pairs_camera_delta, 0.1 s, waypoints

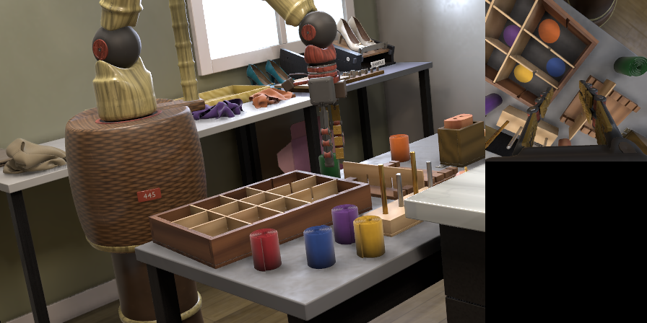R 199 -16 1668, 13 97 22, 27 -25 93, 58. Camera 498, -14 -96 -23

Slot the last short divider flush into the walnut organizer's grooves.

position x=+38 y=-12 z=+21 rotation rx=+1.9 ry=+12.7 rz=+3.0 grip=-45
